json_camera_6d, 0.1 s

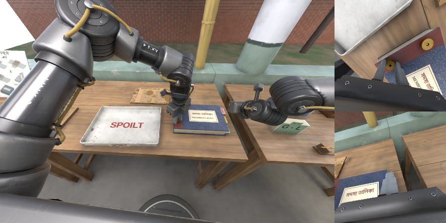R 327 -34 562, 4 -18 98, 100 4 -4, 0. L 53 41 568, 0 70 72, 75 -48 46, 25. Base. Head 6 46. Camera 502, 0 -70 -72
{"right": {"position": [0.327, -0.034, 0.562], "rotation": [0.029, -0.982, -0.185, 0.999, 0.036, -0.038], "gripper": 0.000}, "left": {"position": [0.053, 0.041, 0.568], "rotation": [-0.664, -0.532, 0.525, 0.747, -0.478, 0.462], "gripper": 0.025}, "base": [0.000, 0.000, 0.000], "head": [0.100, 0.799]}

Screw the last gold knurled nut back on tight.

{"right": {"position": [0.327, -0.035, 0.562], "rotation": [0.028, -0.982, -0.185, 0.999, 0.036, -0.038], "gripper": 0.000}, "left": {"position": [0.053, 0.042, 0.569], "rotation": [-0.176, -0.708, 0.684, 0.984, -0.130, 0.118], "gripper": 0.000}, "base": [0.000, 0.000, 0.000], "head": [0.100, 0.799]}
